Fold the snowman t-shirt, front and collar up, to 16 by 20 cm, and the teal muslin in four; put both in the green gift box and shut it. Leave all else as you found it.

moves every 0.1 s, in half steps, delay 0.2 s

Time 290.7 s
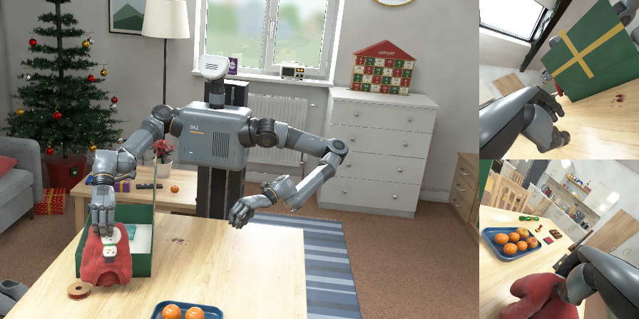C520 R416680571504597478519478404002t514541622i524558624m506560625r487553621e399670692 L514702637458587475569548554027t517475624i525431624m506431624r485431621e610658729

hold
hold
R501498507
hold
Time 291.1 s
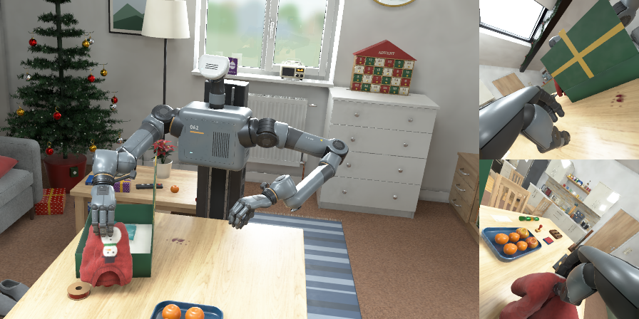C520 R416680571504598478519478404002t514540622i524558624m506560625r487553621e399670692 L514702637458587475569548554027t517475624i526431624m506431624r485431621e610658729

R501500507
R501500507
hold
hold
hold
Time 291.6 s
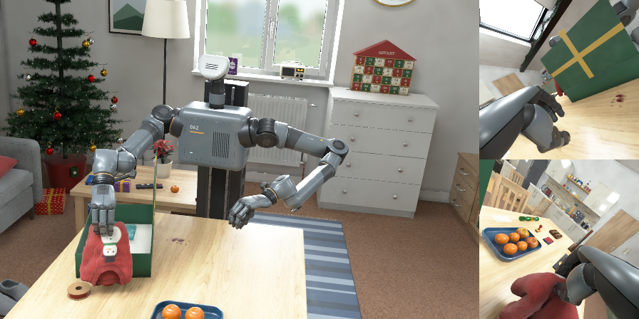C520 R416679572504598478519478404002t514540622i524558624m506560625r487553621e398670692 L514702637458587475569548554027t517475624i525431624m506431624r485431621e610658729

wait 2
R501502510503500500500
R501502516506500500500
R499502520
R499504520504500502500
R499506520506500500500
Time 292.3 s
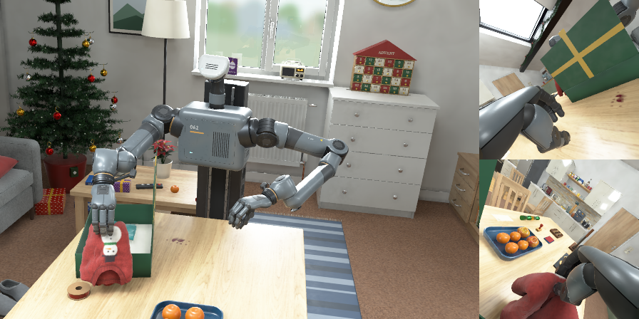C520 R416680574504598481519480404002t514540622i524558624m506560625r487553621e398670693 L514702637458587475569548554027t517475624i526431624m506431624r485431621e610658729

R499504523506498500500
R497506524507500502500
R497504524507500502500
R499506525506500500500
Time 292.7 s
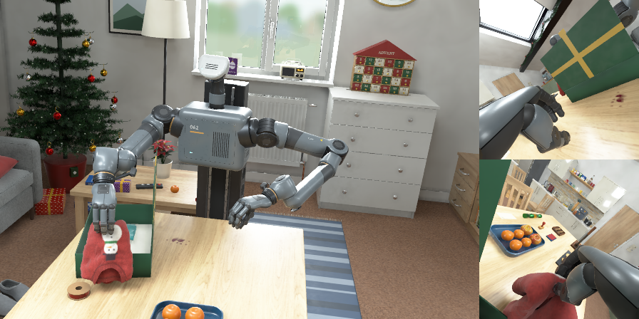C520 R415681577503599484519484403002t514540622i524558624m506560625r487553621e396671694 L514702637458587475569548554027t517475624i526431624m506431624r485431621e610658729

R499506525506500500500
R497508527507500502500
R497506527507500502500
R497508527507500502500
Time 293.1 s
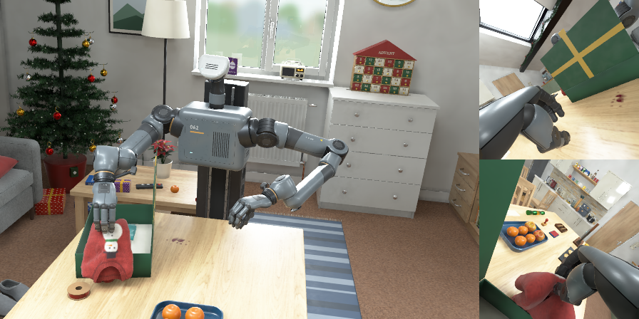C520 R414682582502599489519488403002t514540622i524558624m506560625r487553621e394673696 L514702637458587475569548554027t517475624i526431624m506431624r485431621e610658729

R498508528507500502500
R498508528506500500500
R497508527506500500500
R497510527506500500500
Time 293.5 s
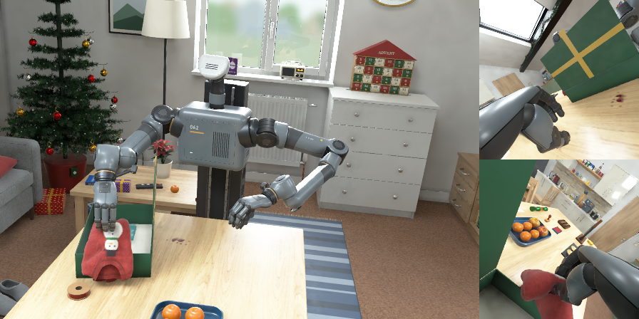C520 R414684587501600493519493402002t514540622i524558624m506560625r487553621e393674698 L514702637458587475569548554027t517475624i526431624m506431624r485431621e610658729

R497508527506500500500
R497510527
R499510525503500500500
R499510523503500500500
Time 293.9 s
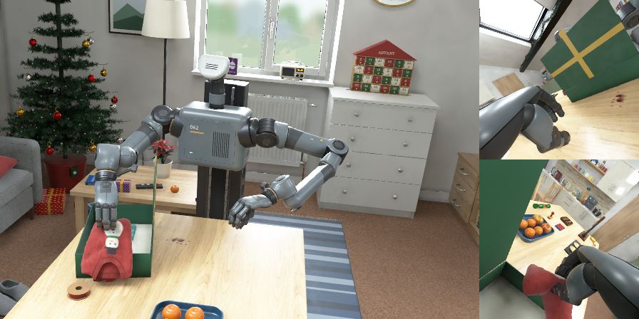C520 R413685592500600497519497402002t514540622i524558624m506560625r487553621e391677701 L514702637458587475569548554027t517475624i526431624m506431624r485431621e610658729

R497510521503500500500
R497510521503498500500
R497510521
R499510520503500500500
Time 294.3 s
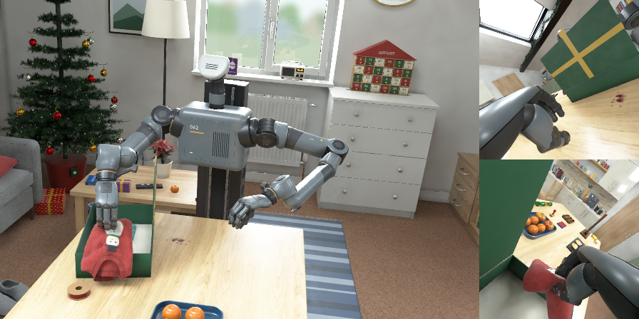C520 R412688596500600499519499402002t514540622i524558624m506560625r487553621e389679704 L514702637458587475569548554027t517475624i525431624m506431624r485431621e610658729

R499510517
R499510517
R499508514
R500504508
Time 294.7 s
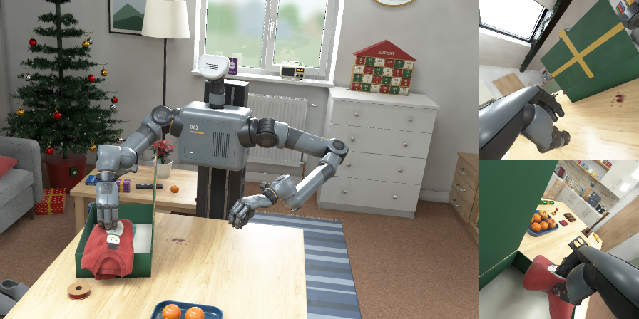C520 R412690600500600500519500402002t514540622i524558624m506559625r487553621e388681707 L514702637458587475569548554027t517475624i526431624m506431624r485431621e610658729

hold
hold
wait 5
R500504508
R501506513
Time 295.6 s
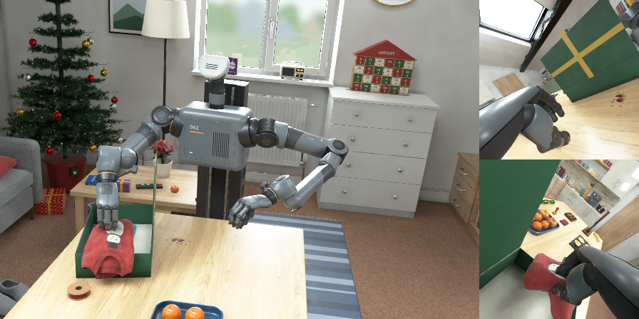C520 R411691601500600500519500402002t514540622i524558624m506559625r487553621e388681707 L514702637458587475569548554027t517475624i526431624m506431624r485431621e610658729

R499508514
R499508514500502500500
R499508514
R498508515
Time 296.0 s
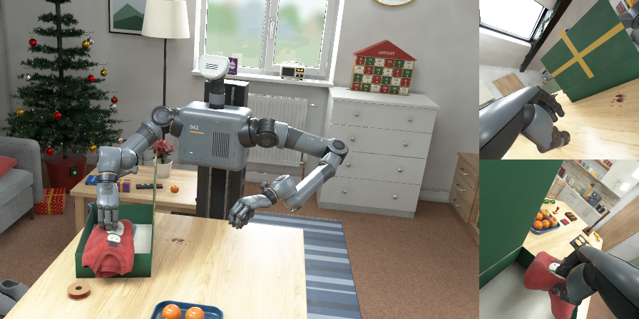C520 R411692603500600500519500402002t514540622i524558624m506559625r487553621e387683709 L514702637458587475569548554027t517475624i526431624m506431624r485431621e610658729

R498510515
R499510517499500501500
R499510517
R498512518499502499500
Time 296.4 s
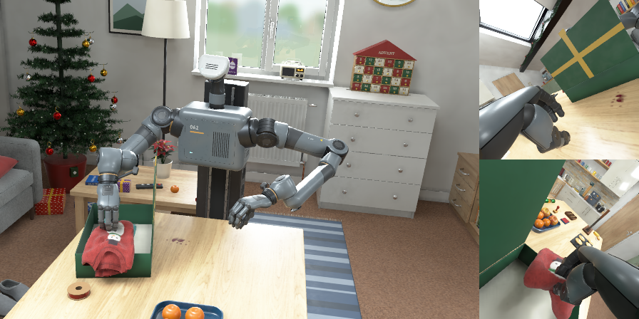C520 R411694606500600499519500402002t514540622i524558624m506559625r487553621e386685712 L514702637458587475569548554027t517475624i525431624m506431624r485431621e610658729

R498512518
R498514518
R498512518499500501500
R498514518
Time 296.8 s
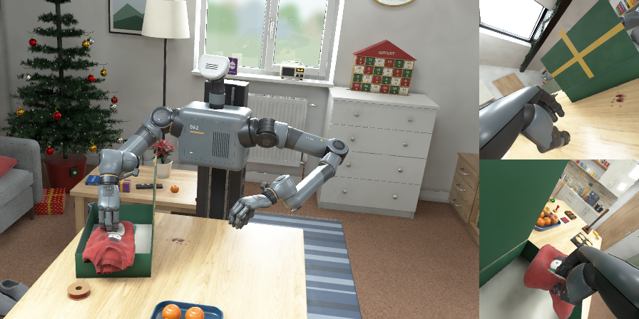C520 R410697609500600499518499402002t514540622i524558624m506559625r487553621e385687716 L514702637458587475569548554027t517475624i526431624m506431624r485431621e610658729

R499512520499500499500
R499514520
R499516520497502500500
R499516520
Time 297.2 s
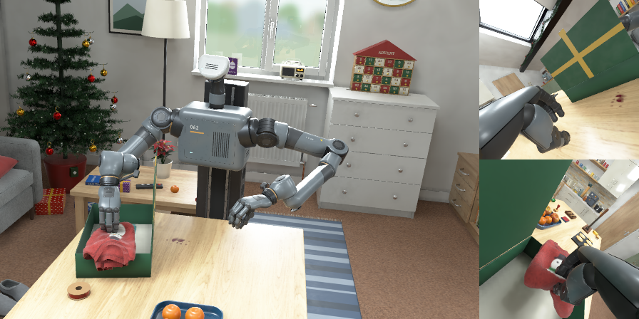C520 R410699612501600498518497402002t514540622i524558624m506559625r487553621e385690720 L514702637458587475569548554027t517475624i525431624m506431624r485431621e610658729

R499516520497500500500
R498516518
R496518520497500500500
R497516521
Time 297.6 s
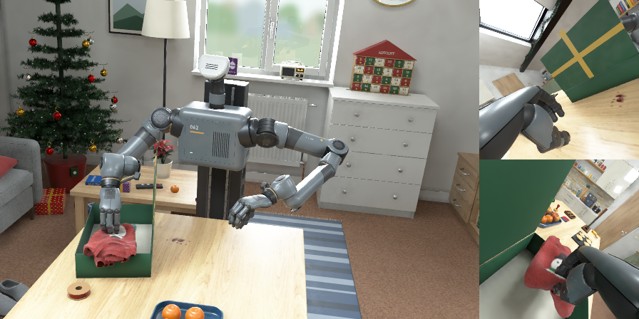C520 R409703616501600495517495402002t514540622i524558624m506560625r487553621e384692725 L514702637458587475569548554027t517475624i526431624m506431624r485431621e610658729

R497518521497500500500e498502507
R498518518496500498500
R498518518496500498500
R499516520496502498500
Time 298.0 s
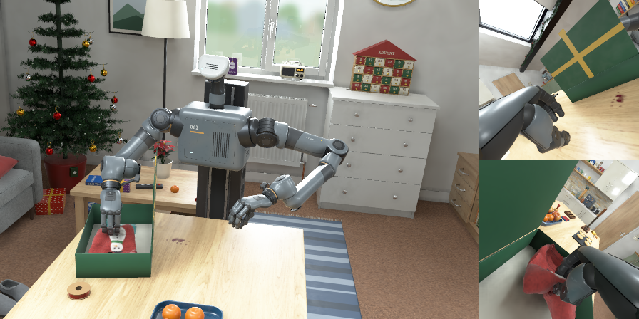C520 R409707619501600493517493402002t514540622i524558624m506560625r487553621e383694731 L514702637458587475569548554027t517475624i526431624m506431624r485431621e610658729

R499516520
R498516518497500500500
R498518518494500500500
R498518518494502500500
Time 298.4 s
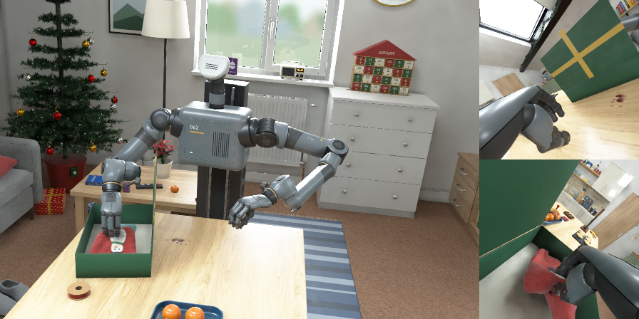C520 R408710623502599490516490402002t514540622i524558624m506560625r487553621e383697737 L514702637458587475569548554027t517475624i526431624m506431624r485431621e610658729

R499516520494502500500
R498514518494502500500
R498516518494502500500
R499516517493500498500
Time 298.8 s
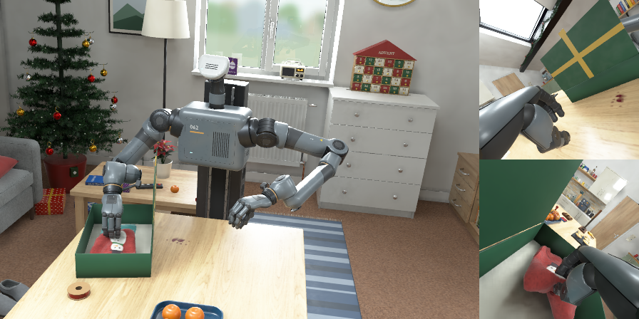C520 R408713626502599486515485402002t514540622i524558624m506560625r487553621e384699743 L514702637458587475569548554027t517475624i526431624m506431624r485431621e610658729

R499514517
R498514518496502498500
R499514517494502500500
R498512515494500500500
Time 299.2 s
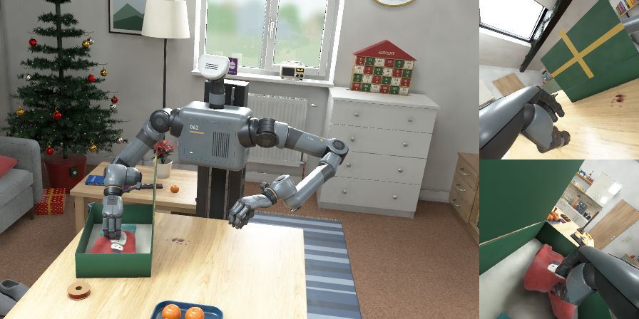C520 R407716629503598482514481403002t514540622i524558624m506560625r487553621e385701749 L514702637458587475569548554027t517475624i526431624m506431624r485431621e610658729

R498510515
R498512515497500500500
R499510514496500498500
R499510514496500498500
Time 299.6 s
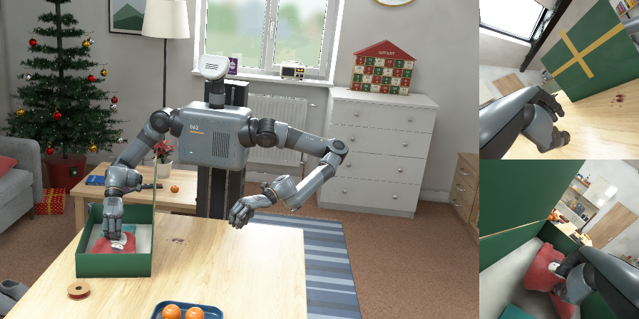C520 R407719632503598478514478403002t514540622i524558624m506560625r487553621e385702754 L514702637458587475569548554027t517475624i526431624m506431624r485431621e610658729

R499508511
R499508511497500500500
R500506508
hold
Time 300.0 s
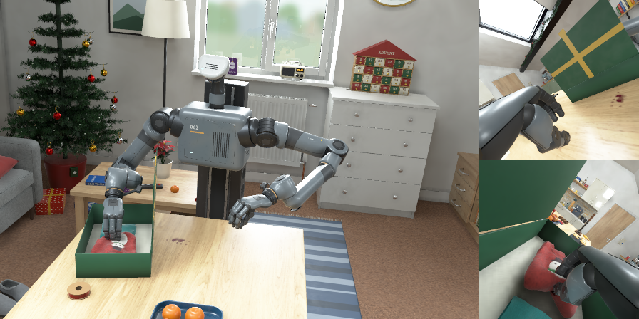C520 R407720634504597476514476404002t514540622i524558624m506560625r487553621e386702758 L514702637458587475569548554027t517475624i526431624m506431624r485431621e610658729

hold
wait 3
R501504504
hold
hold
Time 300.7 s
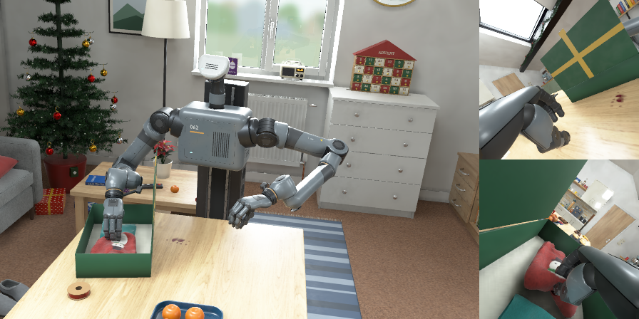C520 R407720634504597476514475404002t514540622i524558624m506560625r487553621e386702758 L514702637458587475569548554027t517475624i526431624m506431624r485431621e610658729

hold
R500504503
R500506503497500500500
R500508506
R500508506497500500500
R500508506496500498500
